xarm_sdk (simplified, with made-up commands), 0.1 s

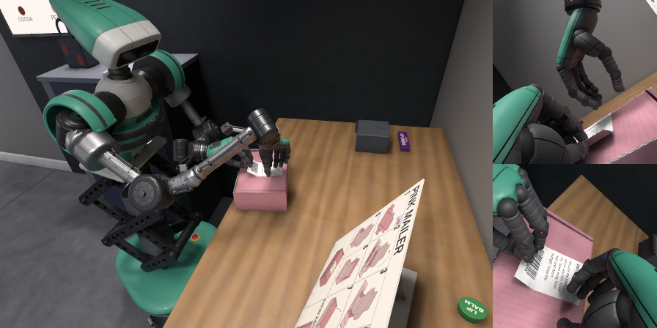R 571 -58 116, 0 -2 -100, -3 100 -2, 31, tips 15 24 124, 21 70 125, 4 70 125, -12 71 122, -27 73 109. L 488 -24 96, 72 19 -67, -65 -16 -75, 0, tips 15 -38 125, 21 -50 124, 3 -50 126, -13 -49 121, -28 -49 109. Base. Camera 792 -768 649, -32 76 -57, 94 32 -9
right.set_servo_cartesian([570.8, -57.5, 116.1, -178.9, -0.3, -178.0])
right.set_gripper_position(278)
right.move_thumb(15.2, 23.8, 123.9)
right.move_index(21.2, 69.9, 125.0)
right.move_middle(3.9, 70.4, 125.1)
right.move_ring(-12.4, 70.8, 121.5)
right.move_little(-27.5, 72.7, 108.9)
left.set_servo_cartesian([487.7, -23.6, 96.2, -131.8, 0.4, -75.4])
left.set_gripper_position(0)
left.move_thumb(15.0, -38.3, 124.8)
left.move_index(20.8, -49.7, 124.5)
left.move_middle(3.2, -50.4, 125.7)
left.move_ring(-12.7, -48.7, 121.1)
left.move_little(-27.7, -49.0, 108.9)
base.move(0.0, 0.0, 0.0)

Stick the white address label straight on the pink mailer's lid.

right.set_servo_cartesian([561.9, -24.6, 110.7, -178.9, -0.3, -178.5])
right.move_thumb(15.3, 24.1, 124.0)
right.move_little(-27.4, 72.8, 108.9)
left.set_servo_cartesian([487.7, -23.0, 96.2, -131.9, 0.2, -75.4])
left.move_thumb(15.0, -37.3, 124.8)
left.move_index(20.8, -50.7, 124.5)
left.move_middle(3.3, -51.4, 125.7)
left.move_ring(-12.7, -49.7, 121.1)
left.move_little(-27.6, -49.7, 108.9)
base.move(0.1, 0.0, 0.0)
